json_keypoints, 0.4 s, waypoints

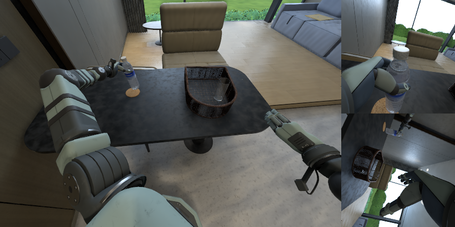R 520 -79 277, 88 14 -46, -1 96 28, 81, tips 12 -11 103, 18 89 104, 3 90 105, -10 90 102. L 513 698 181, 80 -38 -47, -44 -90 -2, 45, tips 14 -13 104, 16 -69 105, 3 -71 105, -11 -73 102. Camera 114 51 628, 49 40 -78, 63 -78 0
{"right": {"points": [414.7, -95.6, 331.8, 520.2, -127.0, 262.6, 519.4, -30.3, 290.6], "thumb": [12.4, -10.9, 103.1], "index": [18.0, 88.8, 104.4], "middle": [3.1, 89.8, 105.3], "ring": [-10.1, 89.8, 102.3]}, "left": {"points": [417.4, 743.3, 237.6, 498.7, 668.7, 180.5, 527.0, 726.6, 181.5], "thumb": [13.6, -13.0, 104.2], "index": [16.2, -69.2, 105.2], "middle": [3.1, -71.0, 105.3], "ring": [-11.3, -72.7, 102.5]}}

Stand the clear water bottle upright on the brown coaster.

{"right": {"points": [414.3, -96.0, 332.1, 519.9, -127.4, 262.8, 519.0, -30.8, 290.9], "thumb": [12.4, -11.2, 103.0], "index": [18.0, 88.2, 104.6], "middle": [2.9, 90.1, 105.4], "ring": [-10.0, 89.2, 102.3]}, "left": {"points": [406.1, 736.4, 217.0, 486.7, 671.7, 151.0, 508.7, 716.6, 153.0], "thumb": [14.6, -49.0, 92.2], "index": [17.1, -49.2, 101.2], "middle": [3.4, -57.5, 102.8], "ring": [-10.3, -66.4, 102.2]}}
